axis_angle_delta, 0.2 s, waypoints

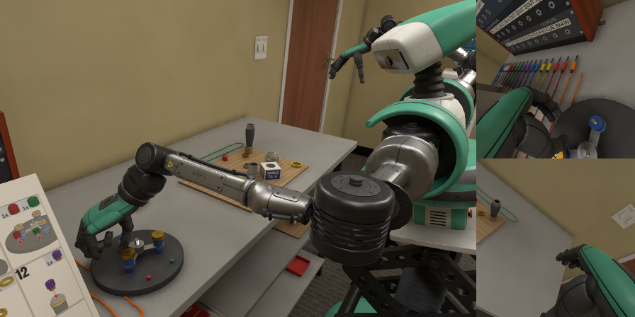R 395 -376 300, 0 0 -100, 100 0 0, 96, tips 15 -12 123, 21 106 124, 4 106 125, -13 107 122, -28 104 102. L 507 605 64, 0 0 -100, -67 -74 0, 28, tips 16 -26 124, 23 -69 125, 6 -69 125, -10 -40 66, -22 -39 60. Base. Camera 21 890 496, 51 -76 -40, -82 -57 4

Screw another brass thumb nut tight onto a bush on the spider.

right position: 0.0 0.0 0.0
left position: -0.5 -0.4 0.1; gripper: 2.9; thumb: -0.1 0.2 0.0; index: 0.0 0.0 0.0; middle: 0.0 0.0 0.0; ring: 0.0 0.0 0.0; little: 0.0 0.0 0.0
base: 0.0 0.0 0.0
